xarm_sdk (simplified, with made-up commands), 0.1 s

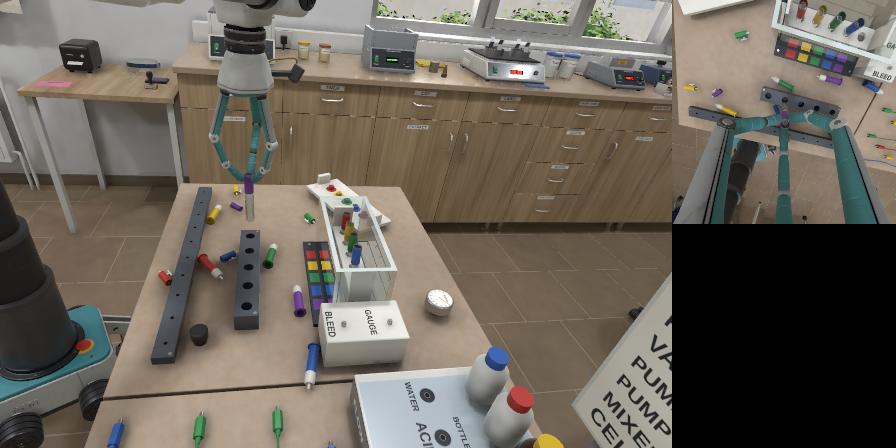R 423 -390 203, 0 0 -100, -68 -73 0, 10, tips 0 -10 199, 11 6 200, -10 6 200. Base. Camera 151 -961 526, 54 63 -55, 80 -59 10
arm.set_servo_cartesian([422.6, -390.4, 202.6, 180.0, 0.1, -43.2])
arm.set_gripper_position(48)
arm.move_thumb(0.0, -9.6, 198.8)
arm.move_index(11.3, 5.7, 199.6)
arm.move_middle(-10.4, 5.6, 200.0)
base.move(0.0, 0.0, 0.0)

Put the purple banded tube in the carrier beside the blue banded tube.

arm.set_servo_cartesian([422.7, -389.4, 207.2, 179.8, 0.3, -43.2])
arm.set_gripper_position(0)
arm.move_thumb(0.0, -0.1, 195.8)
arm.move_index(-4.7, -1.6, 193.6)
arm.move_middle(6.6, -1.6, 193.0)
